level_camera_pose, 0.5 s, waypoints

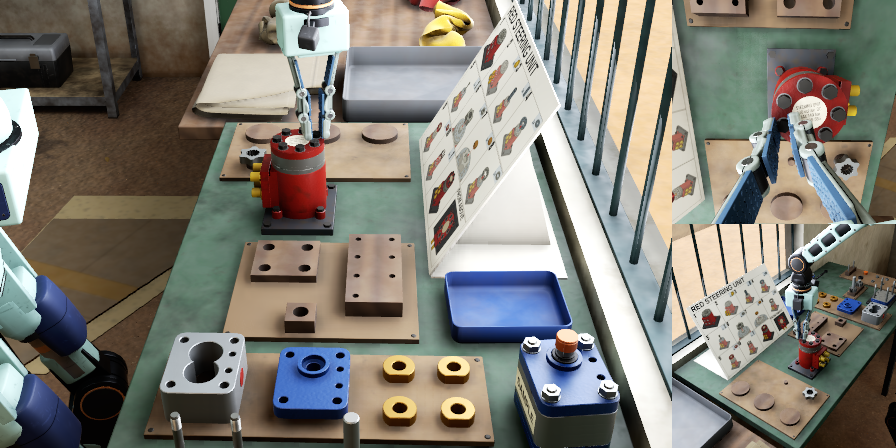R -43 559 1170, -1 100 0, -97 0 -23, 13. Base. Camera 1527, -1 53 85, 100 2 0
R489640542499600500403500477013 B500500500

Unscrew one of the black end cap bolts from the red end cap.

R489640542500600501405500469018
